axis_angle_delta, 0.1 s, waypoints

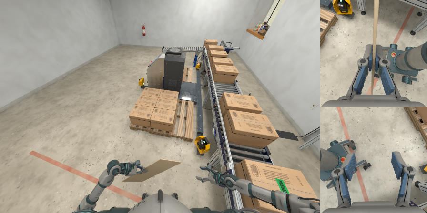R 289 -293 937, 39 58 -72, 82 -57 0, 67. L 285 101 1021, 13 -73 -67, -99 -16 -2, 3. Base. Head 0 44. Camera 66 -2 1839, 72 0 -70, 0 -100 0

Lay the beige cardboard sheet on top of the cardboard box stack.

right position: 0.0 -0.2 0.0
left rotation: 0.46 -0.86 0.20 0.2; gripper: 0.0
base: 3.8 0.8 -0.6
head: 0.8 -0.1
